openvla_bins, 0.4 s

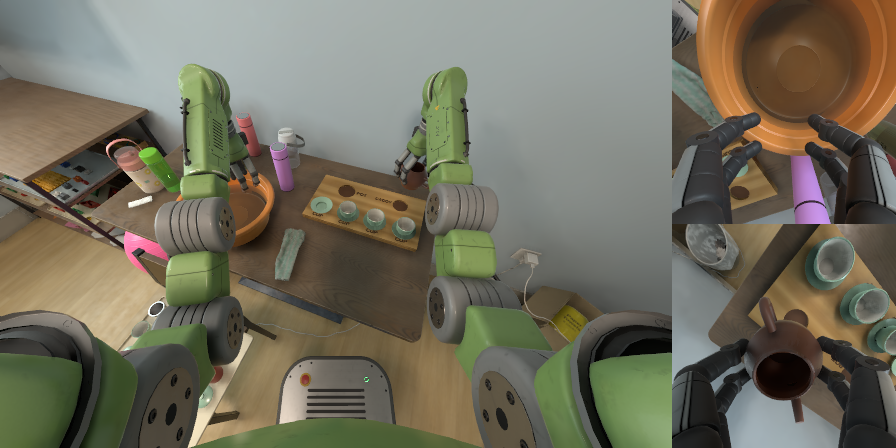R 251 -162 722, 0 59 81, -92 31 -23, 72, tips 18 -45 146, 18 44 147, -18 43 147, -18 -44 147. L -278 -135 677, 0 60 80, -66 -60 45, 52, tips 19 34 146, 18 -34 146, -18 -34 147, -18 34 146. Base. Head 0 53. Camera 1384, 0 -60 -80

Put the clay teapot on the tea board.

128 128 128 128 128 128 116 128 128 128 128 128 128 128 128 128 128 128 128 54 135 115 128 109 102 105 128 128 128 128 128 128 128 128 128 128 128 128 128 128 128 128 128
